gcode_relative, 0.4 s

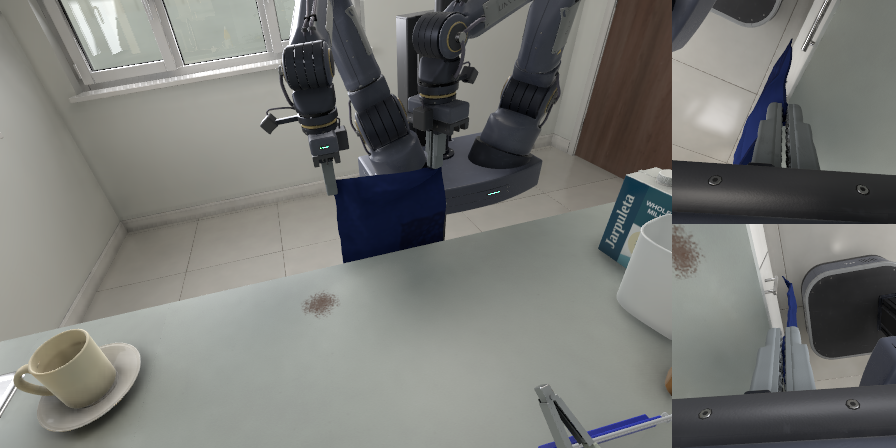R 296 -381 169, 0 4 -100, -100 8 0, 2. L 297 -167 182, -1 0 -100, 94 34 -1, 3. Camera 903 -454 497, -82 10 -56, 20 97 -12

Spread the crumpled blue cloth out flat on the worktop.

T1 G91 G1 X50.5 Y-2.0 Z-53.7 A-1.5 B-0.1 C0.1 S4.2
T2 G91 G1 X56.6 Y-3.5 Z-55.8 A-0.3 B0.2 C3.7 S4.5
